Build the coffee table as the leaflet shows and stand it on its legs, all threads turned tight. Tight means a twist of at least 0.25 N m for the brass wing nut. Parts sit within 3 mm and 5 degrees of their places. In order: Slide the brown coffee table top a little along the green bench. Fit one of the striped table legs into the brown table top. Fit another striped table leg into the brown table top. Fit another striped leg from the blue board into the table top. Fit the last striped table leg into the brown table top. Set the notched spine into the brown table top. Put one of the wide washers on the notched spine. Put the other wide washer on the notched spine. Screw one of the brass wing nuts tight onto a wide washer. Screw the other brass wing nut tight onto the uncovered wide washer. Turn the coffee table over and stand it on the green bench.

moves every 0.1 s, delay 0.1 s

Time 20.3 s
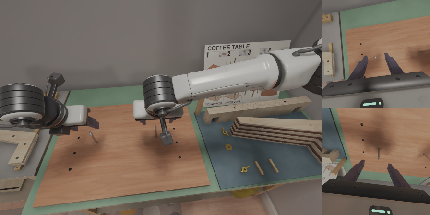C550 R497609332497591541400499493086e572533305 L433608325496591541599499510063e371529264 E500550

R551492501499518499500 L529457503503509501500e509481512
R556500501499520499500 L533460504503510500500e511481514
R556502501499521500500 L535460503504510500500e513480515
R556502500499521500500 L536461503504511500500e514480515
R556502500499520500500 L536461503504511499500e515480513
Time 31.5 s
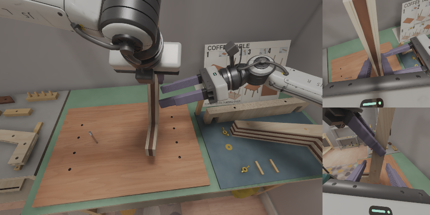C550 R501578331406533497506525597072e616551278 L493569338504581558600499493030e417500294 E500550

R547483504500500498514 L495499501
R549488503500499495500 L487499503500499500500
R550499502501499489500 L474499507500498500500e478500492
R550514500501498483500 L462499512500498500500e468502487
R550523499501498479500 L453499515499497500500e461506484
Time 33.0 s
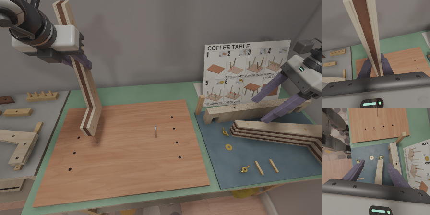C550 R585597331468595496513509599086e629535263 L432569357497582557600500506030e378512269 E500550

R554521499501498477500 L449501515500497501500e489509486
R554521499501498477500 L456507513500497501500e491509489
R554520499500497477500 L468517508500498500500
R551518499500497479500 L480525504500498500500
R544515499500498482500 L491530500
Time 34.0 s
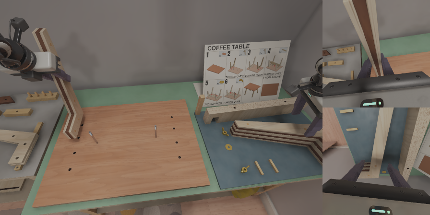C550 R631614330534594497509500600086e629537262 L405590364493582557599500512030e370524262 E500550

hold
hold
L500498499
hold
hold
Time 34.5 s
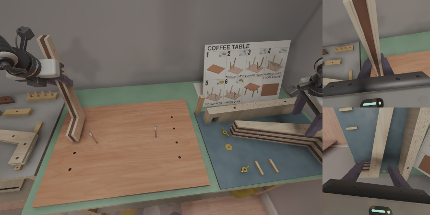C550 R631614331534594497509500600086e629537262 L405594364493582557599500512030e371525263 E500550

hold
R500501500 L501498499
Le500496499
L500498499
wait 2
L500501498
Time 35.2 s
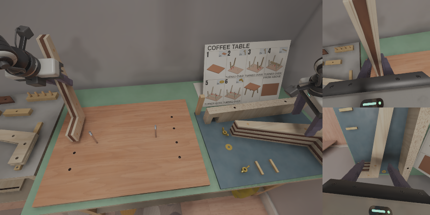C550 R631614331534594497509500600086e629537262 L405594363493582557599500512030e371524262 E500550

L500503497500501499500
L500504497
L500504498
L500504499
L500505499
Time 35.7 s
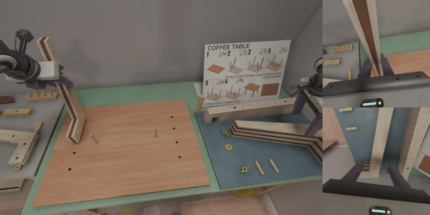C550 R631614331534594497509500600086e629537262 L405596363494582557599499511030e370525262 E500550

L500505499
L500506499500500500500
L501505499
L500503500
L500501500
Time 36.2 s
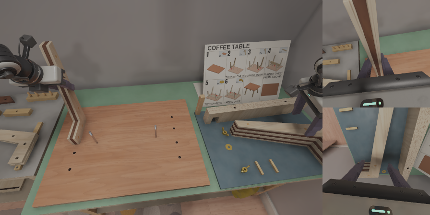C550 R631614331534594497509500600086e629537262 L405599362494582558599500511030e370526262 E500550

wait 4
L500503500
R500500500
hold
hold
L500500500
R500500500
hold
hold
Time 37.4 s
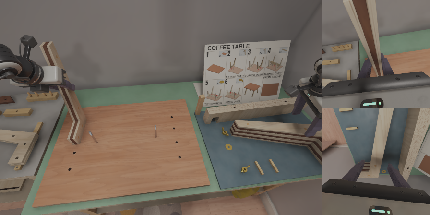C550 R631614331534594497509500600086e629537262 L405599362494582557599500511030e370526262 E500550

R501509500500501500492 L500501500500500500532
R501518500
R502524501
R502525501 L500500501
R501521500
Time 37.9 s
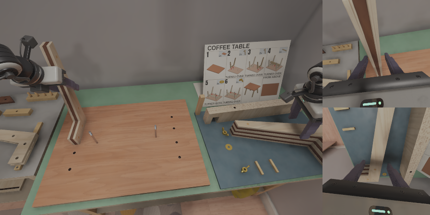C550 R632622331534594496510500600078e628539263 L405599362494582557599500511062e370526262 E500550

R500515500500500500460 L500499499
R500508500500500500460 L500495495
R500503500501500500460 L500488490
R500501501501500500490 L501480484
R500501500500500500490 L503474481
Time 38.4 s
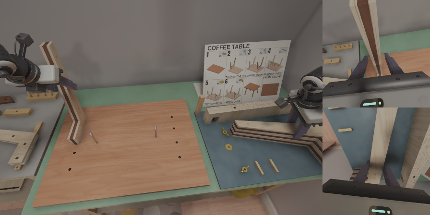C550 R632627331534594496510500599047e628541264 L405596359494582558599500511062e369525260 E500550

R500501500500500500490 L509471483
L516473486
L526479493
L533486500e510486519
L529492503
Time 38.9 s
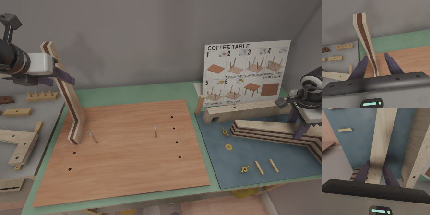C550 R632627331534594496510500599047e628541265 L414582353494581558599500511062e368523257 E500550

L519495502
L509498501
hold
hold
hold
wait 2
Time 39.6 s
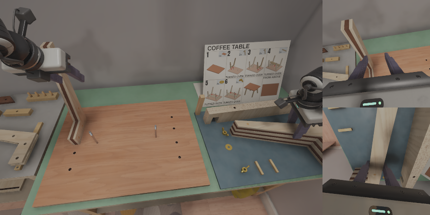C550 R632628331534594496510500599047e628541265 L421581353494582557599500511062e371519263 E500550

L500499501
hold
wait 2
R500492500 L509498500
R499481500500500501500 L520496500
R495466501501500502500 L532493494500502500500
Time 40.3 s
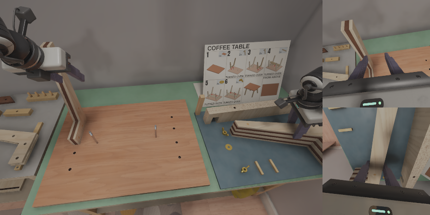C550 R632627331534594496510500599047e628541264 L423580354494582557599500511062e372519263 E500550

R488457499501501504500 L539492487500505500500e512488514
R474457498501503509500 L544493480500507500500
R462465496501504514500 L546494475500508500500
R451478496501504518500 L546494473500508500500
R445488495501504520500 L546494473499508500500e517487516
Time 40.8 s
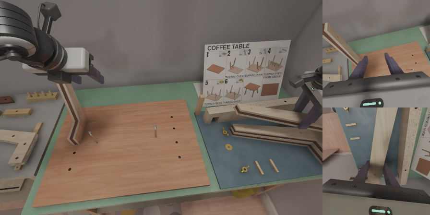C550 R621607330521598497514500599047e630536260 L444576346499581558600500501062e378514272 E500550

R443492495501504521500 L546495474499508500500e521485518
R442493495501505521500 L546495474500509499500e523486517
R441493495502505521500 L546494473500509499500
R441493495502505522500 L546494473499508500500
R441492495502505522500e503501493 L546494473499508500500
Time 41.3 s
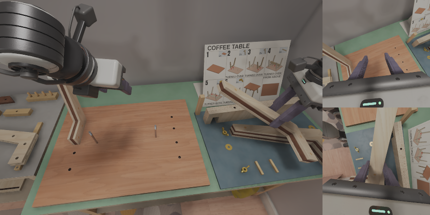C550 R591603327482598500522504598047e631536258 L469573331508582557599500486062e390506281 E500550

R442492495501505522500e502500495 L546494474500509500500
R442491496501505522500 L543495475500508500500
R442490496502505522500 L539495477500507500500
R442490496502505522500 L529496483500506499500e524491507
R442489496502505522500 L518497489500504499500e515493503
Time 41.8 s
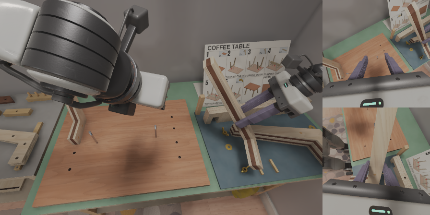C550 R559598324445583506528511595047e632538254 L493570318515582555596501472062e410499291 E500550

R442489496502505522500 L508499495
R443490496502505521500
R444490496502505521500
R445490496502505521500 L500500500
R446497497501504519500
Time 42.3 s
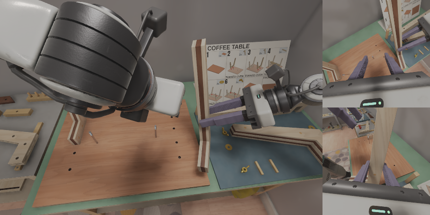C550 R528593322418555516531519593047e632543255 L498569315518582555595500469062e414498291 E500550

R449506498501503515500
R454516499501502510500
R461521500500502506500
R472519500
R482514500500500501500
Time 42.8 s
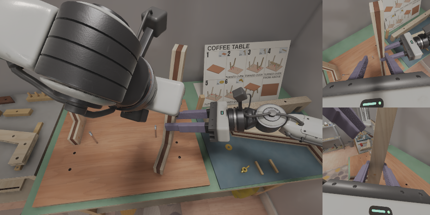C550 R503598321408534521530525592047e624557264 L498569315518582555595500469062e414498292 E500550

R492508500
hold
hold
hold
R499499500 L501508505
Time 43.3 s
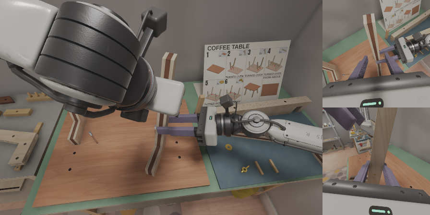C550 R498602321408533521530525592047e621561267 L498570315518582555595500469062e414498292 E500550

L503516511
L506525517
L507531521500500500490
L507530519
L505524516e506514507
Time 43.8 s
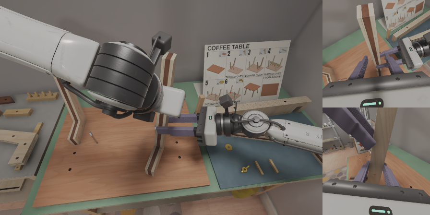C550 R498602321408533521530525592047e621561267 L500581323518582554595500469062e416505296 E500550

L504518512501501499500e504510504
L503513509501501499460
L502508505500500500460
L501502502500500500469
hold
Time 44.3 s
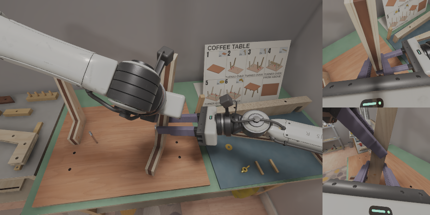C550 R498602321408534521530525592047e621560267 L502589328519582555595500468030e419510298 E500550

R499498498500500500525
hold
R499498499
R499498499501499501500
Re500499501
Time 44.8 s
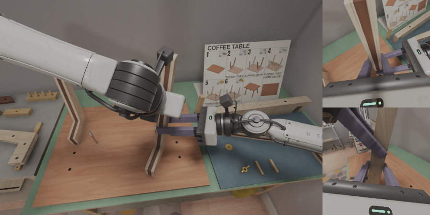C550 R498602321408534521530525592059e621560267 L502589328519582554595500468030e418510298 E500550

hold
R502500500
R509497498
R518494496
R530489493
